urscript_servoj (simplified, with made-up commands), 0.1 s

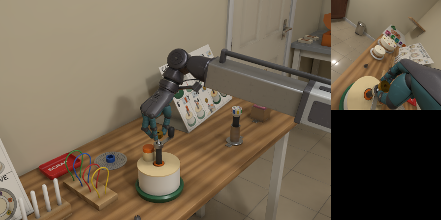R joints -9 98 245 35 -86 -70, 762 224 1088, -1 -1 -100, 18 98 -1, 23, tips 15 27 122, 24 64 123, 6 65 122, -7 29 64, -17 31 57. Torso joints 691. Base. Camera 131 945 1635, 57 -69 -44, -77 -63 -2
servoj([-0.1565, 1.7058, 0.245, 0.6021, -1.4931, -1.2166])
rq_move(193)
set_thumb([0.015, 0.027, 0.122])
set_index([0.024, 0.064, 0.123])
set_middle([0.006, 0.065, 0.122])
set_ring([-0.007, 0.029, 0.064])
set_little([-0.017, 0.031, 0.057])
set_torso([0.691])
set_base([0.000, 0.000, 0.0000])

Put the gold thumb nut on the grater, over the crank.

servoj([-0.1562, 1.6986, 0.246, 0.6007, -1.4909, -1.2190])
rq_move(233)
set_thumb([0.017, 0.042, 0.118])
set_index([0.023, 0.055, 0.121])
set_middle([0.006, 0.059, 0.120])
set_ring([-0.008, 0.029, 0.062])
set_little([-0.016, 0.031, 0.058])
set_base([0.000, 0.000, 0.0001])
